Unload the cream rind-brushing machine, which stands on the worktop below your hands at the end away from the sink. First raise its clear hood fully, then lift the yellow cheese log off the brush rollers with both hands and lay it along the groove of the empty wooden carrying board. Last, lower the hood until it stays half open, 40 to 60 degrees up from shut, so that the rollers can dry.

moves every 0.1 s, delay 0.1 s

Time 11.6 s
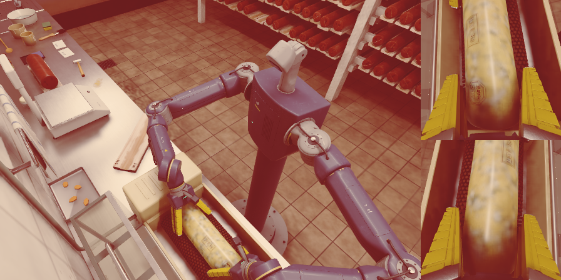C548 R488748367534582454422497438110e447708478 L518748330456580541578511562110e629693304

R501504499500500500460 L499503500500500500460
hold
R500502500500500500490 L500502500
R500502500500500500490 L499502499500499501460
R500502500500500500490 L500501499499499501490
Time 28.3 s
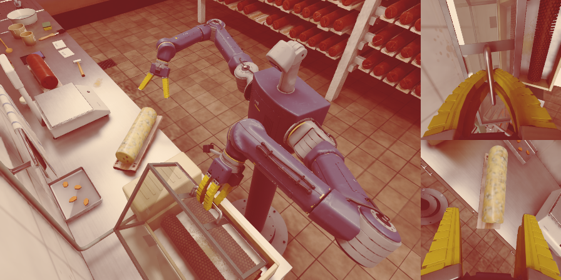C548 R431723534469580449405477522110e512681623 L501677349456582464564557552001e587642310

hold
hold
hold
hold
hold
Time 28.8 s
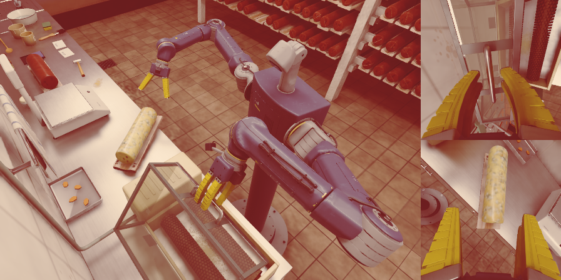C548 R431723534469580449405477522110e512681623 L502676350456583465564556552041e588642310

hold
hold
L504493503500500500540
L507486505500500500540
L512478508500500500540
L515473509500500500540
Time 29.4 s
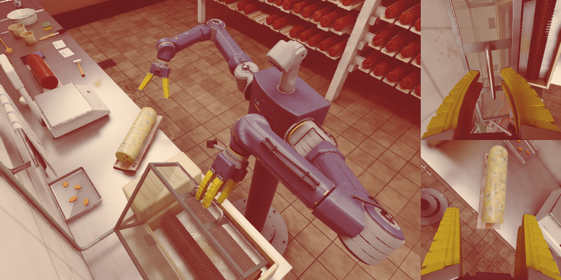C548 R431723534469580449405477522110e512681623 L505670352456583465564556552047e590639312

L518470508500500500540
L520470506500500499540
L520472502500500499537
L518475500
L515481498
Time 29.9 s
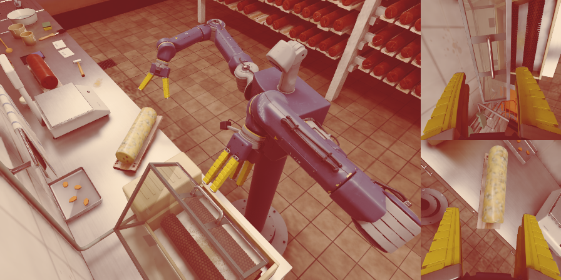C548 R431723534469580448405477522110e512681623 L515654354456583465565556552110e598632315

L510487497
L505494498
hold
hold
hold
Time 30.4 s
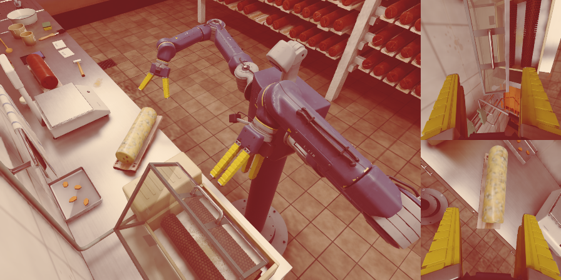C548 R431723534469580449405477522110e512681623 L518651353456583465565556552110e600631316

hold
hold
hold
hold
hold
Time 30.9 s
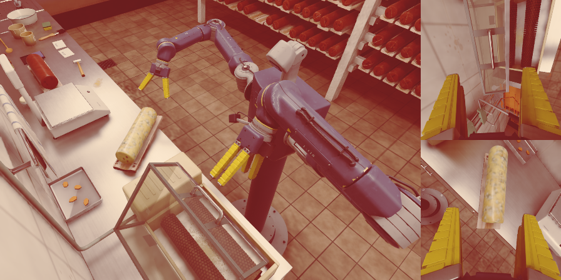C548 R431723534469580449405477522110e512681623 L518651353456583465565556552110e600631316

hold
hold
hold
hold
hold
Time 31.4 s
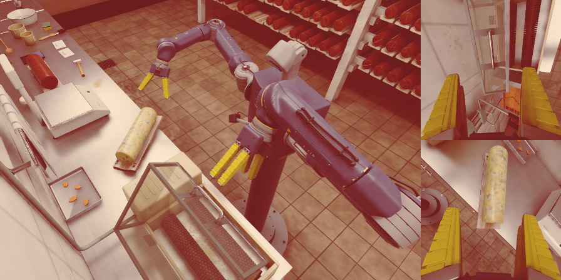C548 R431723534469580449405477522110e512681623 L518651353456583465565556552110e600631316

done
